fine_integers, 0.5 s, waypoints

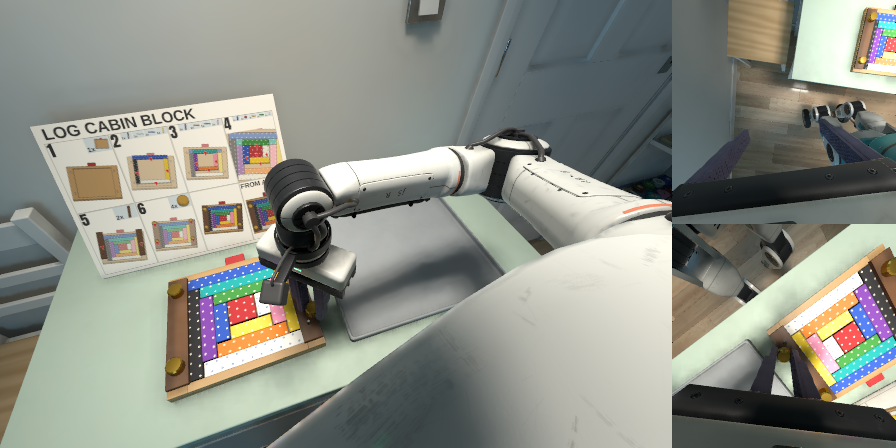R 347 -141 57, 0 0 -100, 86 51 0, 25. L 260 402 307, 0 0 -100, 0 -100 0, 128. Base. Head -34 48. Camera 135 -45 525, 55 -38 -74, -56 -83 0
34729,-14052,5715,15605,27258,35,2453,25959,40184,30698,31414,37,28,12800,0,0,0,-5996,8370

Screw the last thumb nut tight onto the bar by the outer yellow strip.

34291,-13294,5537,15630,27249,32,7,25994,40194,30681,31408,38,30,12800,-2,7,1,-5979,8371
